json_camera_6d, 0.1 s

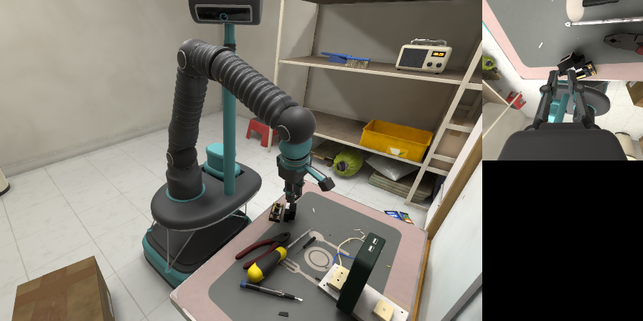R 146 94 647, 14 72 68, -75 52 -40, 18. Camera 477, 3 -87 -49
{"arm": {"position": [0.146, 0.094, 0.647], "rotation": [0.645, 0.461, -0.610, -0.752, 0.524, -0.399], "gripper": 0.018}}

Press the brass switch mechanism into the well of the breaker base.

{"arm": {"position": [0.121, 0.085, 0.652], "rotation": [0.800, 0.188, -0.570, -0.568, 0.546, -0.616], "gripper": 0.000}}
